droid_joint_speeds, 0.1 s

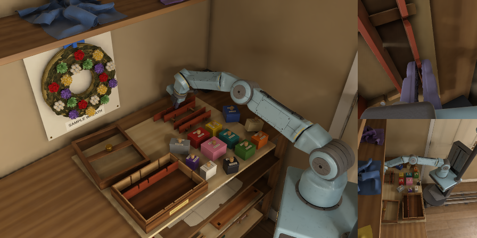R joints 31 75 26 36 -48 64 -94, 768 -329 51, 29 -15 -95, 84 -43 32, 6. Torso joints 530. Camera 243 956 1015, 29 -74 -60, -93 -37 0

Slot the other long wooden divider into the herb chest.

[-0.08, 0.18, -0.01, -0.42, -0.01, 0.25, -0.22, 1.00, 0.000]
